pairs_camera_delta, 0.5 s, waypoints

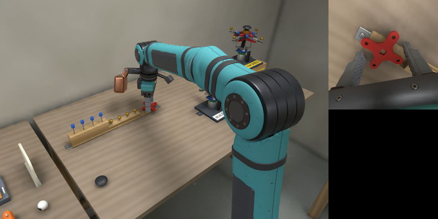R -61 -23 1080, -2 81 59, -10 58 -81, 64. Camera 1499, 2 -81 -59

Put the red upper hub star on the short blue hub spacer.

position x=+0 y=+2 z=+1 rotation rx=-0.1 ry=-0.3 rz=-0.2 grip=-39
